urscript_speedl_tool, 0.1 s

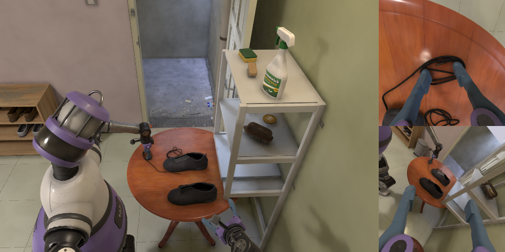R 117 874 524, -28 43 86, 82 -36 45, 100. L -249 1305 1202, 0 100 0, -37 0 93, 46. Camera 1322, 1 66 75, 100 -2 0

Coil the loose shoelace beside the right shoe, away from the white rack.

speedl(in_tool([0.000, 0.000, 0.000, 0.00, 0.00, 0.00]), a=5) # right
rq_move(0) # right
speedl(in_tool([0.001, -0.025, 0.001, -0.03, 0.01, 2.03]), a=5) # left
rq_move(138) # left
